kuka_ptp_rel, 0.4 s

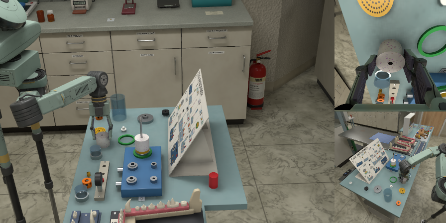R joints 68 107 -77 141 -77 97 -35, 538 -29 49, 8 -25 -97, 95 31 0, 56. Torso joints 612. Base. Camera 1231 -1505 1090, -23 83 -50, 97 24 -3

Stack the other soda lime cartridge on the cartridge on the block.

PTP_REL {A1 0.41, A2 0.56, A3 1.78, A4 -0.80, A5 1.52, A6 0.80, A7 -0.88}
GRIP(51.8)
